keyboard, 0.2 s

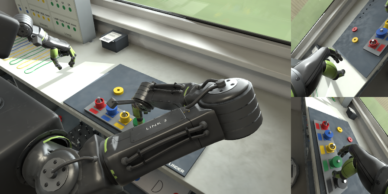R -40 636 615, -1 100 -2, -18 2 98, 59, tips 15 10 124, 24 84 125, 6 84 125, -10 40 66, -22 39 59. L -354 550 863, -1 100 -1, -84 -1 -54, 31, tips 15 -24 124, 24 -70 125, 6 -70 125, -10 -40 66, -21 -39 60. Base. Camera 709, -2 65 76, 100 2 0

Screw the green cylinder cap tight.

R> q8 little 1 0 0
